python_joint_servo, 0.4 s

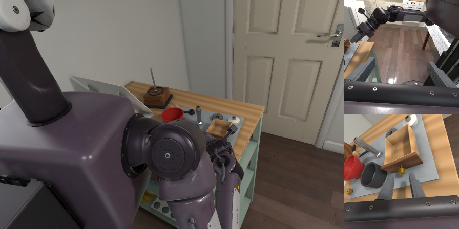R joints -32 17 12 130 -27 -38 -114, 452 -247 944, 80 15 -58, -21 -84 -50, 31. L joints 10 67 -14 127 -69 42 -147, 289 104 1088, -31 -88 -35, -95 33 0, 110. Torso joints 793. Base. Camera -195 -328 1574, 76 29 -58, 24 -96 -15
right.servo_j([-0.567, 0.291, 0.207, 2.269, -0.469, -0.660, -1.992])
right.gripper.move(0.031)
left.servo_j([0.168, 1.165, -0.248, 2.223, -1.206, 0.734, -2.573])
left.gripper.move(0.110)
torso.move(0.793)
base.move(0.000, 0.000, 0.000)

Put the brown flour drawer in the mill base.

right.servo_j([-0.493, 0.292, 0.153, 2.190, -0.427, -0.664, -2.030])
left.servo_j([0.170, 1.165, -0.249, 2.222, -1.206, 0.734, -2.573])
